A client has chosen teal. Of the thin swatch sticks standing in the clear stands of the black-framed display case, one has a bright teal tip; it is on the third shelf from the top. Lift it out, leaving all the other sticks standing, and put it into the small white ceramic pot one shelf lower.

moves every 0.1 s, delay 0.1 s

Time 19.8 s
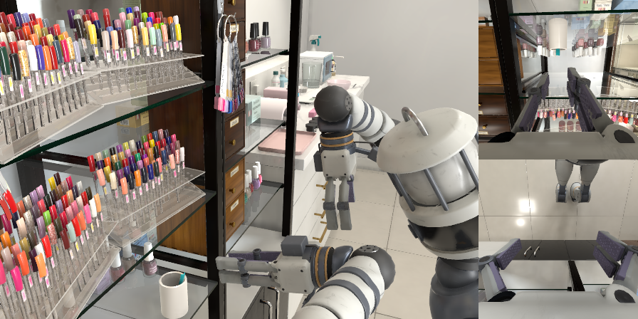C520 R554606450517598493461500408120e588579496 L497610413412522541458500409032e515595330

hold
hold
hold
hold
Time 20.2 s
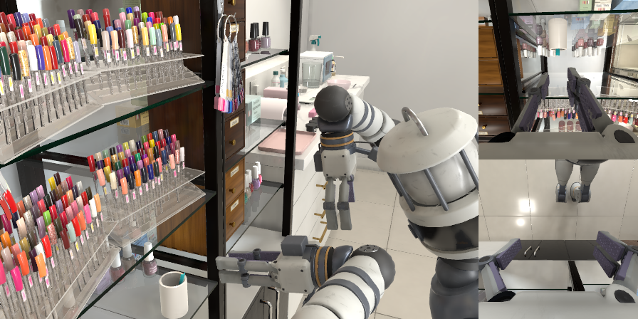C520 R554606450517598493461500408120e588579496 L497610413411522541458500409032e515595331

hold
hold
hold
hold
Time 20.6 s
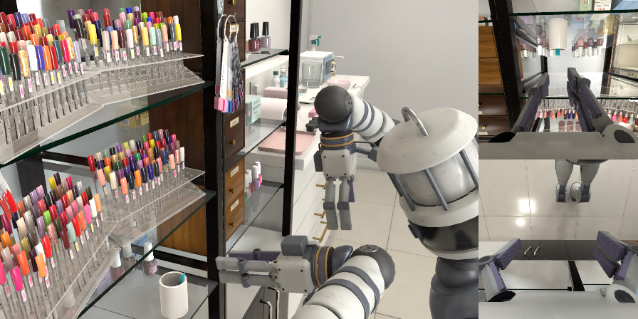C520 R554606450517598493461500408120e588579496 L497610413411522541458500409032e515595331

done
